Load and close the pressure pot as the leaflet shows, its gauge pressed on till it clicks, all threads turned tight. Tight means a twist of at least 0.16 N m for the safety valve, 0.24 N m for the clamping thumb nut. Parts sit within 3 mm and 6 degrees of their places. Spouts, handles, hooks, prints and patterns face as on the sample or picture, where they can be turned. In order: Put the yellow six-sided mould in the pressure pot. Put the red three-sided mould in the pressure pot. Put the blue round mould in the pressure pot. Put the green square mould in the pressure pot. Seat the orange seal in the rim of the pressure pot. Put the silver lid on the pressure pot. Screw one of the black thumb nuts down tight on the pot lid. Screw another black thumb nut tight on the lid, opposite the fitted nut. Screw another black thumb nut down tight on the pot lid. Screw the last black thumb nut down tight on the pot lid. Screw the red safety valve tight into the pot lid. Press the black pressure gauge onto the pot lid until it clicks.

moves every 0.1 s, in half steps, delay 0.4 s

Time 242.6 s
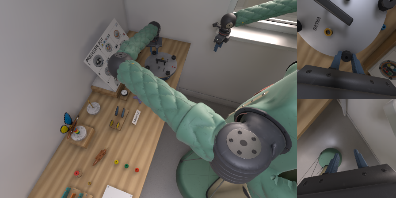C560 R614732484500600500571501571045e730629462 L503746491500600500400500504030e468648375

hold
hold
hold
L499496496500494500500
L499496496500458500500
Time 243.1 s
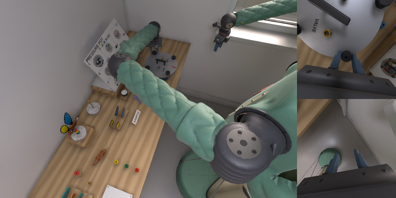C560 R614732484500600500571501571045e730629462 L503746491500600500400500505044e468648375

L499496496500414500500e517510511
L500496497501390501500
L500496497501386501500e519510515
L501498496500386500500
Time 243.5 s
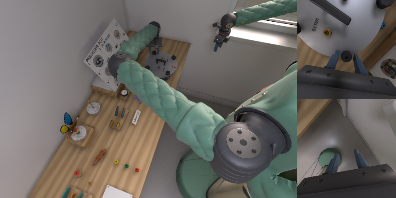C560 R614731484500600500571501571045e730629461 L503746491500600500400500493044e468649375

L500496497500386500500e519514512
L500496497500388500500
L500496497500388500500e519512512
L499498496500384500500
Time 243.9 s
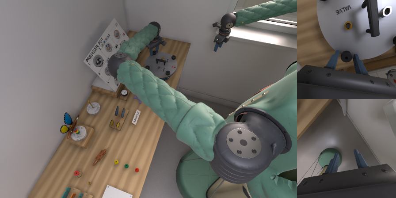C560 R614731484500600500571501571045e730629462 L503746491500600500437500422044e468649375

L499496496500384500500e517512511
L500496497500386500500
L500496497501388501500e519512515
L500498497500386500500
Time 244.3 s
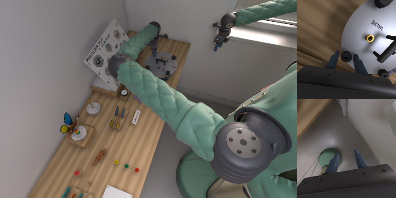C560 R614731484500600500571501571045e730629462 L503746491500600500515500401044e468649375

L500496497501386499500e517514514
L500496497501384499500
L500494497500386500500e517510511
L500496497500388500500
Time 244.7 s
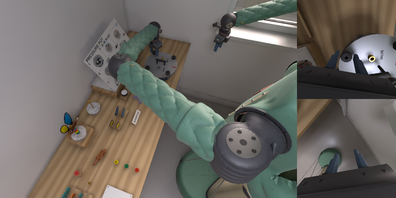C560 R614732484500600500571501571045e730629462 L503746491500600500583500445044e468650375

L500496497500384500500
L500498497500386500500e517516508
L499498496500388500500
L500496497500386500500e519512512
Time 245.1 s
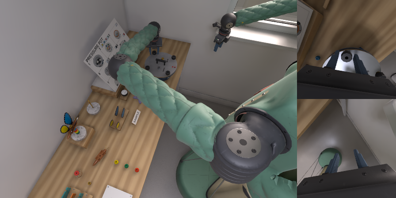C560 R614732484500600500571500571045e730629462 L503746491500600500597500526044e468650375

L500498494500386500500
L500496497500386500500e519512512
L500498497500390500500
L500496497501426501500
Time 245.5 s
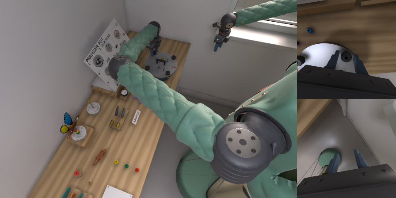C560 R614731484500600500571501571045e730629462 L503746491500600500546500589044e468651374

L501498496501472501500
hold
L500494497501500499460
L500496497500500500460
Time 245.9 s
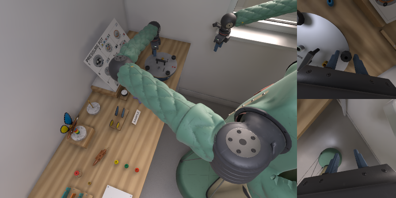C560 R614731484500600500571501571045e730629462 L503746491500600500476500597044e468653374

L500496497500500500460
L500498497500500500490
L500498497500506500490
L500498497500540500490e519504515
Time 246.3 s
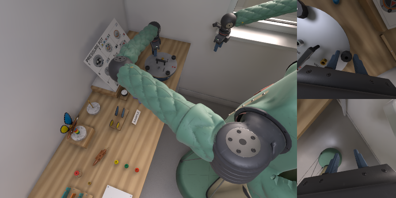C560 R614731484500600500571501571045e730629462 L503746491500600500473500596030e467652374

L500498497500578500500
L500498497500598500500e519506515
L501498496500604500500
L501498496500606500500e519506515
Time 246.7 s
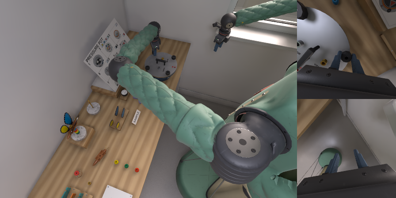C560 R614731484500600500571501571045e730629462 L503746491500600500485500599030e467652374

L501498496500608500500
L501498496500606500500
L501498496500606500500e519508515
L500498494500606500500
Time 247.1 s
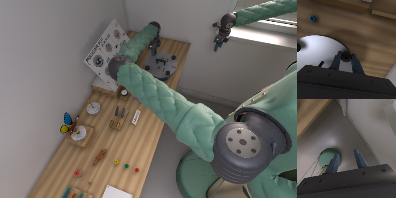C560 R614732484500600500571501571045e730629462 L503746491500600500556500583030e467651374

L500498494499606501500e520506517
L500498494500606500500
L500498494500608500500e519508515
L499498496499606501500
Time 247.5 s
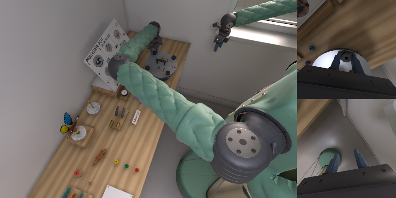C560 R614732484500600500571501571045e730629462 L503746491500600500598500520030e467650375

L499498496500604500500
L499498496501606501500e517508514
L499498496501606501500
L499498496501608501500e517504514
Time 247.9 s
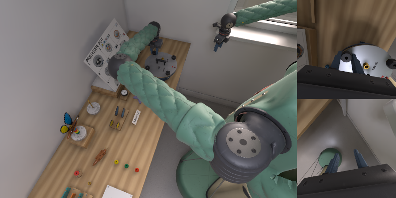C560 R614731484500600500571501571045e730629462 L504746491500600500584500446030e468650375

L499498496501606501500
L497498497501606501500
L497498497501606501500e517510514
L497498497501608501500
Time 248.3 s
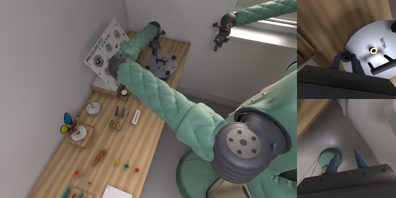C560 R614731484500600500571501571045e730629462 L504746491500600500523500403030e468649375

L497498497501606501500e517508514
L497498497501604501500
L499498499500604500500e519510512
L499498499500608500500
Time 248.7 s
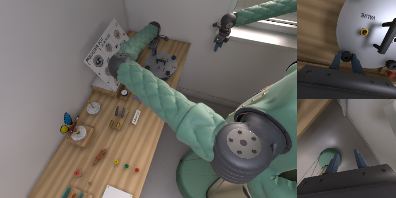C560 R614731484500600500571500571045e730629462 L504746491500600500448500415030e468649375

L499498499500602500500e519510512
L499498499500566500500
hold
L499498499501504499500
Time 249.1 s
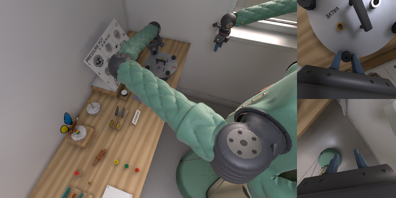C560 R614731484500600500571500571045e730629462 L503746491500600500403500476030e468649375

hold
hold
L500496497500500500500
hold
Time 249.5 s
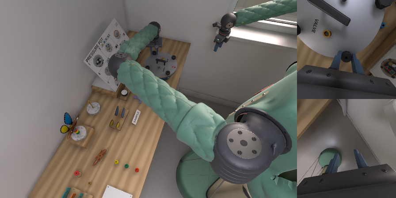C560 R614731484500600500571501571045e730629462 L503746491500600500400500505030e468649375

hold
hold
L501496496500500500500
hold
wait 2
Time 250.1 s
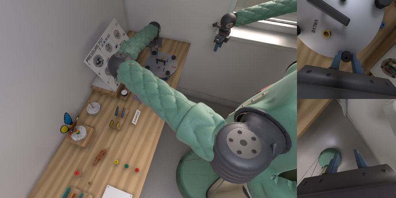C560 R614732484500600500571501571045e730629462 L503746491500600500400500506030e468648375

hold
L501496496500500500514
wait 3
L499498499501476499500
L499498499501438499500
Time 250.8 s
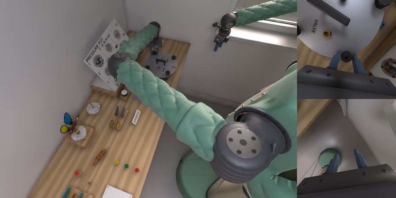C560 R614731484500600500571501571045e730629461 L504746491500600500400500506044e468648375

L497498497500408500500e517512511
L499498499500394500500
L499496499500388500500e519514512
L500498497500386500500
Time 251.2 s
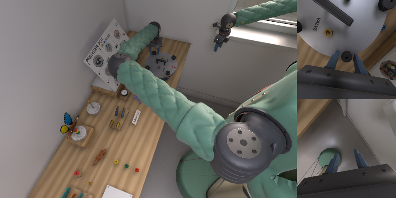C560 R614731484500600500571501571045e730629462 L504746491500600500401500485044e467649375

L500496497500388500500e519510515
L500496497500384500500
L500494497500384500500
L499498496500386500500e519514512
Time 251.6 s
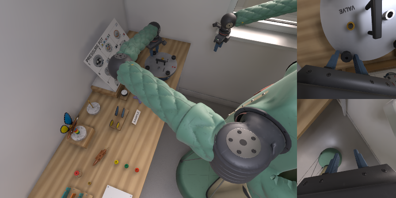C560 R614731484500600500571501571045e730629461 L503746491500600500441500419044e468650375

L499498496500386500500
L500494497500384500500e520512517
L501498496500386500500
L500496497500386500500e517512511
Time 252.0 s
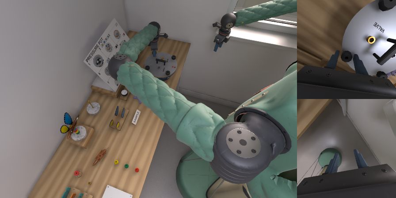C560 R614731484500600500571501571045e730629461 L503747491500600500521500402044e467650375

L500496497500384500500
L500496497500384500500e519512512
L500498497500386500500
L500496497500384500500e517514508
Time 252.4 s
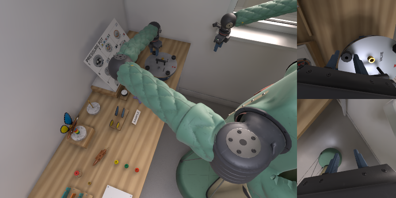C560 R614732484500600500571501571045e730629462 L503747491500600500587500450044e468651375

L500496497501386499500
L499496496500384500500e517512511
L500498494500386500500
L501496499500386500500e519512512
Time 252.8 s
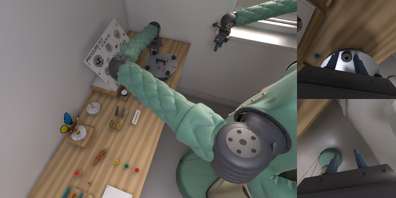C560 R614731484500600500571501571045e730629462 L503746491500600500595500531044e468651375

L500498497500386500500
L500496497500386500500e519516512
L500498494500400500500
L500496497501440501500
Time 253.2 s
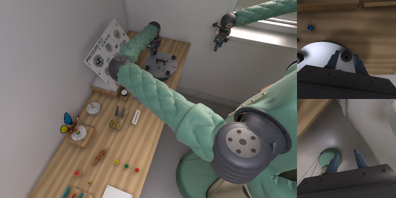C560 R614732484500600500571500571045e730629462 L503746491500600500540500592044e468652374

hold
hold
L500496497501500499460
L500496497501500499460
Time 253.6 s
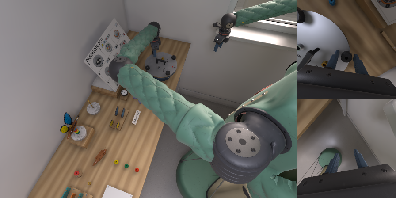C560 R614731484500600500571501571045e730629462 L503747491500600500474500597044e468654374

L499496496500500500460
L500496497500500500466
L500496497
hold
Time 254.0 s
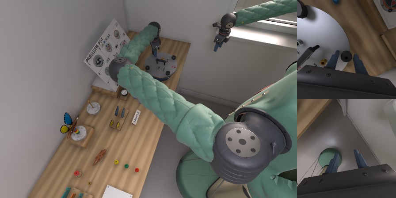C560 R614732484500600500571501571045e730629462 L503746491500600500473500596033e467654374

L500496497500514500500
L500496497500556500500e519502515
L500496497500596500500
L500496497500612500500e519502515
L500496497500614500500
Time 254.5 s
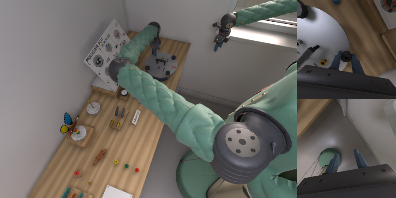C560 R614731484500600500571501571045e730629462 L503746491500600500477500597030e467654374

L500496497500616500500e519504515
L500496497501612501500
L500496497501614501500e519506515
L499496496501616501500
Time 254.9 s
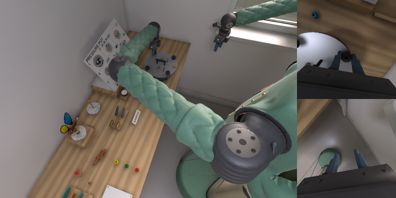C560 R614732484500600500571501571045e730629462 L503746491500600500550500586030e467652374

L499496496501616501500e517508514
L499496496501616501500e519506518
L500496497501614501500
L500496497501616501500e519506515
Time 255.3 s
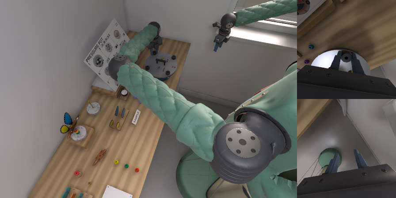C560 R614731484500600500571501571045e730629462 L503746491500600500598500522030e468651374

L499496496501616501500
L499496496500616500500e517506514
L499496496500616500500
L499498496500612500500e517508511
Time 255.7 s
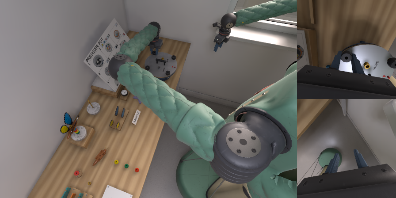C560 R614731484500600500571501571045e730629462 L503746491500600500582500442030e468651375

L499498496500612500500
L499498496500614500500e520508517
L499498496500614500500
L500498497500616500500e519508512
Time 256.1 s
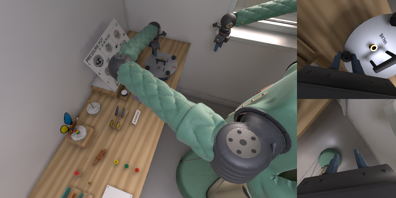C560 R614731484500600500571501571045e730629461 L503746491500600500511500401030e468650375

L499498496500614500500
L500498497500612500500e519512512
L500498497500614500500
L500498497500604500500e520508517
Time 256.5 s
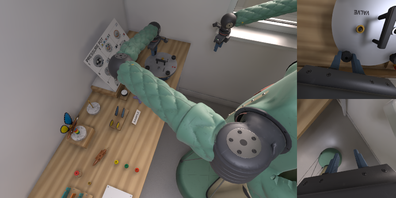C560 R614731484500600500571501571045e730629462 L503747491500600500433500426030e468649375

L500498497500560500500
L500496497500520500500
hold
hold
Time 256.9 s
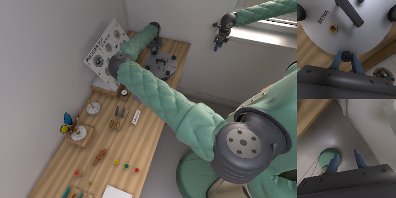C560 R614731484500600500571500571045e730629462 L503747491500600500400500496030e468649375

L500496497500500500514
hold
hold
hold
L500498497500486500500
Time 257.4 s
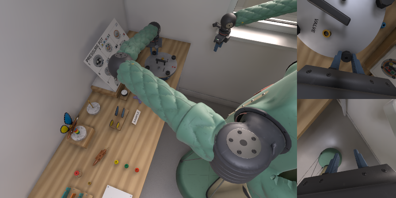C560 R614732484500600500571501571045e730629462 L503747491500600500400500505030e468649375

L499498496500444500500
L499496496500406500500e517514511
L499496496501388501500
L500496497501384501500e519510515
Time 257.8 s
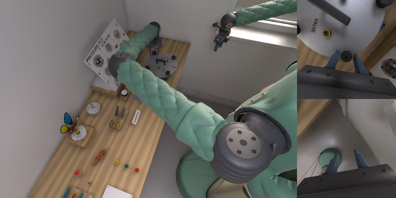C560 R614731484500600500571501571045e730629462 L503747491500600500400500501044e468649375

L500498497500384500500
L500494497500386500500e519512512
L500496497500384500500
L500496497500386500500e519512512
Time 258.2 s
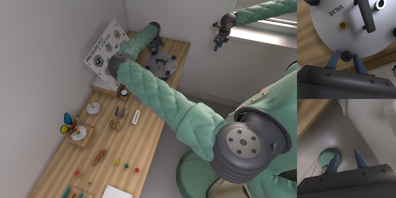C560 R614732484500600500571500571045e730629462 L503747491500600500426500432044e468649375

L500498497500386500500
L500496497500386500500e517510511
L499498496501388499500
L500496497500384500500
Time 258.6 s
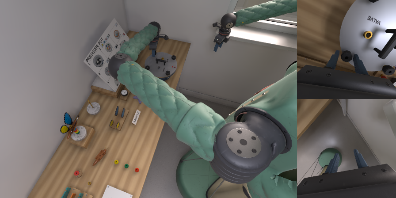C560 R614732484500600500571501571045e730629462 L503747491500600500501500400044e468650375

L500496497500384500500e519514512
L501496496500386500500
L499496496500386500500e517512511
L500498497500386500500
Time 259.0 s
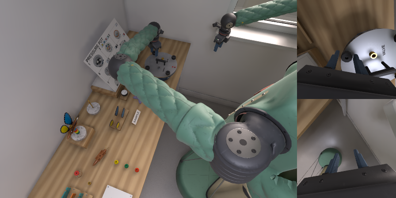C560 R614731484500600500571501571045e730629462 L503747491500600500575500434044e468651375

L500496497500386500500e519512512
L501498496500384500500
L500496497501388501500e517514511
L500498497500386500500
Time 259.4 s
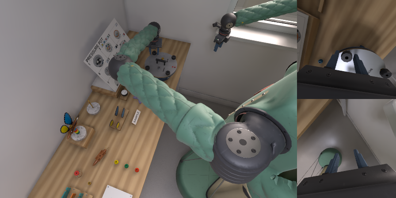C560 R614731484500600500571501571045e730629462 L503746491500600500599500511044e468651375

L499496496500386500500e517514511
L499498496500384500500
L500494497503386500500e516514512
L501498496501400499500
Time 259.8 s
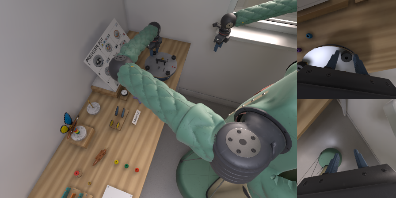C560 R614731484500600500571501571045e730629462 L503747491500600500559500581044e468652374

L500496497500440500500
hold
L501496499501498501500
L500496497501500501460
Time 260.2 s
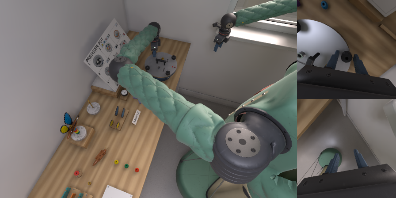C560 R614731484500600500571501571045e730629462 L503747491500600500482500598044e467653374

L499496496500500500460
L499496496500500500460
L500496497500500500468
hold
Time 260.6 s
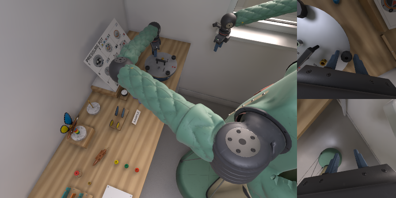C560 R614732484500600500571501571045e730629462 L503747491500600500473500596044e468654374

hold
L500496497500514500500e519504515
L500496497500554500500
L500496497500590500500e519506515
L500496497500606500500
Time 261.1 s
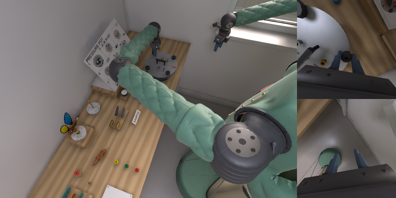C560 R614731484500600500571501571045e730629462 L503747491500600500473500596030e468654374

L500496497500612500500e519504515
L500496497500610500500
L500496497500610500500e519504515
L500496497500608500500
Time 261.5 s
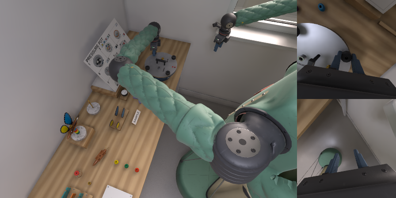C560 R614731484500600500571501571045e730629462 L503747491500600500528500596030e468653374

L499496496500610500500e517504514
L499496496500612500500
L499496496500612500500e519506515
L500496497500612500500
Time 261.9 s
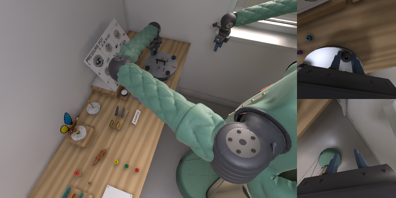C560 R614732484500600500571501571045e730629462 L503747491500600500588500547030e468652374

L500496497500612500500e519508512
L500496497500608500500
L499496496500610500500e519506515
L499496496501612501500
